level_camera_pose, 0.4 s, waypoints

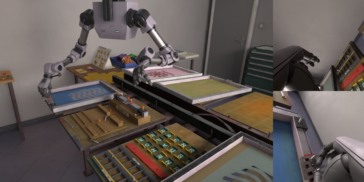R -678 627 1496, -1 100 0, -21 0 -98, 4, tips 16 33 108, 22 60 109, 5 43 74, -11 40 66, -27 37 59. L 37 386 1099, 29 74 -61, 71 26 65, 96, tips 15 12 123, 26 -105 124, 5 -106 125, -16 -106 122, -40 -102 103. Base. Camera 668, 0 36 93, 100 0 0
R330657624499600500479500402004t500500500i500500500m500500500r500500500l500500500 L509596525529574439571526565096t500500500i500500500m500500500r500500500l500500500 B500500500

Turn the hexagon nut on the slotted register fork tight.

R330657624500600501478501402000t500505500i500496500m500501500l500501500
